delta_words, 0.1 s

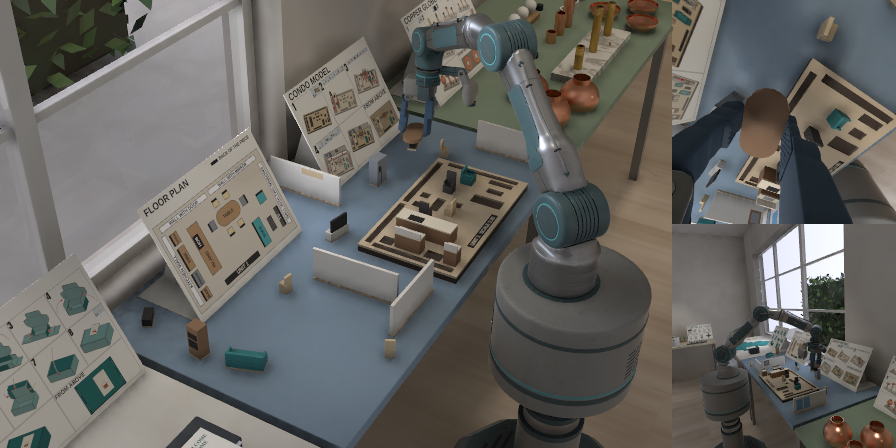R 228 1312 2261, -3 99 -17, 96 -2 -29, 49. Base. Camera 1463, 0 58 81, 100 1 0

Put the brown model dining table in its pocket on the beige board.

R right 19 up 11 near 61 tipnear 1 cw 4 tipright 1 close 6
